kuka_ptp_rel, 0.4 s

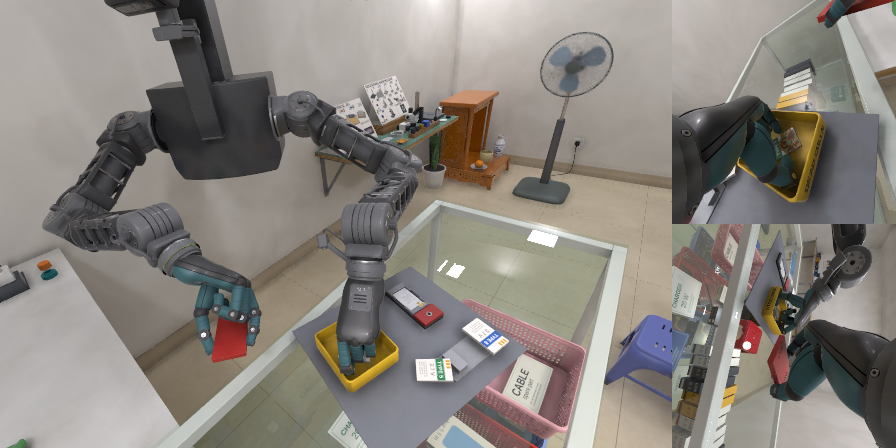R joints 68 9 -66 76 53 -45 -53, 668 137 94, 76 10 -64, -13 99 0, 28, tips 15 17 124, 16 75 125, 6 45 62, -10 43 56. L joints 50 51 -44 88 59 -64 10, 648 322 5, 0 0 -100, -96 27 0, 25, tips 16 -19 106, 17 -74 108, 6 -45 65, -10 -42 57. Torso joints 338. Base. Camera 984 318 475, -85 -1 -53, 5 99 -10

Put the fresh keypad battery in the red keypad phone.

R: GRIP(12.6)
L: PTP_REL {A1 4.97, A2 -0.22, A3 0.87, A4 -2.67, A5 0.98, A6 -5.55, A7 -2.31}
L: GRIP(25.9)
L: SET_thumb({thumb_x 0.1, thumb_y 0.8, thumb_z 0.0})
L: SET_middle({middle_x 0.0, middle_y 1.1, middle_z 7.4})
L: SET_ring({ring_x 0.0, ring_y 0.2, ring_z 4.5})
